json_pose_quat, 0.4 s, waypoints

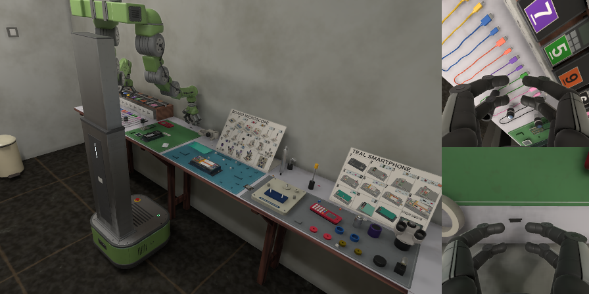R 561 -38 26, 9 0 -100, -2 100 -1, 30, tips 19 -23 131, 18 23 131, -18 23 130, -18 -23 131. L 364 490 142, 0 0 -100, 81 -58 0, 19, tips 19 17 131, 18 -17 131, -18 -17 131, -18 17 131. Base. Camera -815 -1389 807, 71 55 -45, 64 -77 7
{"right": {"position": [0.561, -0.038, 0.026], "rotation": [0.047, -0.012, 0.999, -0.002], "gripper": 0.030, "thumb": [0.019, -0.023, 0.131], "index": [0.018, 0.023, 0.131], "middle": [-0.018, 0.023, 0.130], "ring": [-0.018, -0.023, 0.131]}, "left": {"position": [0.364, 0.490, 0.142], "rotation": [0.001, -0.890, -0.456, 0.002], "gripper": 0.019, "thumb": [0.019, 0.017, 0.131], "index": [0.018, -0.017, 0.131], "middle": [-0.018, -0.017, 0.131], "ring": [-0.018, 0.017, 0.131]}, "base": [0.000, 0.000, 0.000]}

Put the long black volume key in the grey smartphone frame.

{"right": {"position": [0.563, -0.039, -0.004], "rotation": [0.049, 0.003, 0.999, 0.003], "ring": [-0.018, -0.022, 0.131]}, "left": {"gripper": 0.018, "middle": [-0.018, -0.016, 0.130], "ring": [-0.018, 0.016, 0.131]}}
